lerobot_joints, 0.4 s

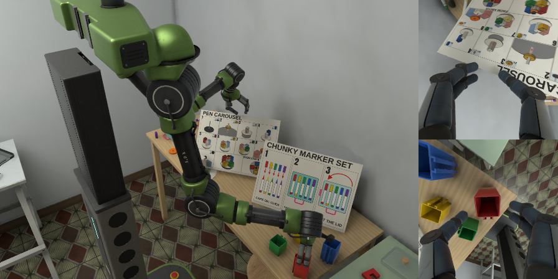R joints 45 3 84 40 -81 95, 422 -459 118, 0 0 -100, -81 -59 0, 73, tips 0 -46 145, 12 44 146, -12 45 146. L joints -1 24 88 -23 -112 -51, 660 230 310, 44 -14 -89, -56 73 -39, 35, tips 0 27 145, 12 -26 146, -12 -26 146. Torso joints 790. Base. Camera -283 -963 1169, 44 70 -56, 83 -55 -3
{"right_j1.pos": 44.6, "right_j2.pos": 3.0, "right_j3.pos": 83.6, "right_j4.pos": 39.9, "right_j5.pos": -81.5, "right_j6.pos": 95.0, "right_grip.pos": 58, "right_thumb_x.pos": 0.0, "right_thumb_y.pos": -45.8, "right_thumb_z.pos": 145.4, "right_index_x.pos": 11.5, "right_index_y.pos": 44.5, "right_index_z.pos": 146.4, "right_middle_x.pos": -11.5, "right_middle_y.pos": 44.6, "right_middle_z.pos": 146.4, "left_j1.pos": -1.2, "left_j2.pos": 23.8, "left_j3.pos": 88.1, "left_j4.pos": -22.9, "left_j5.pos": -112.0, "left_j6.pos": -51.3, "left_grip.pos": 28, "left_thumb_x.pos": 0.0, "left_thumb_y.pos": 26.9, "left_thumb_z.pos": 145.5, "left_index_x.pos": 11.5, "left_index_y.pos": -25.6, "left_index_z.pos": 146.5, "left_middle_x.pos": -11.5, "left_middle_y.pos": -25.6, "left_middle_z.pos": 146.5, "t1.pos": 790.2, "forward.pos": 0.0, "left.pos": 0.0, "turn_left.pos": 0.0}

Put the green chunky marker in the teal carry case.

{"right_j1.pos": 44.7, "right_j2.pos": 4.5, "right_j3.pos": 75.1, "right_j4.pos": 40.8, "right_j5.pos": -75.5, "right_j6.pos": 91.0, "right_grip.pos": 58, "right_thumb_x.pos": 0.0, "right_thumb_y.pos": -46.0, "right_thumb_z.pos": 145.4, "right_index_x.pos": 11.5, "right_index_y.pos": 44.4, "right_index_z.pos": 146.3, "right_middle_x.pos": -11.5, "right_middle_y.pos": 45.0, "right_middle_z.pos": 146.4, "left_j1.pos": -1.2, "left_j2.pos": 23.8, "left_j3.pos": 88.1, "left_j4.pos": -22.9, "left_j5.pos": -112.0, "left_j6.pos": -51.3, "left_grip.pos": 28, "left_thumb_x.pos": 0.0, "left_thumb_y.pos": 27.4, "left_thumb_z.pos": 145.1, "left_index_x.pos": 11.5, "left_index_y.pos": -26.0, "left_index_z.pos": 146.5, "left_middle_x.pos": -11.5, "left_middle_y.pos": -26.0, "left_middle_z.pos": 146.5, "t1.pos": 790.2, "forward.pos": -0.2, "left.pos": 0.0, "turn_left.pos": 0.0}
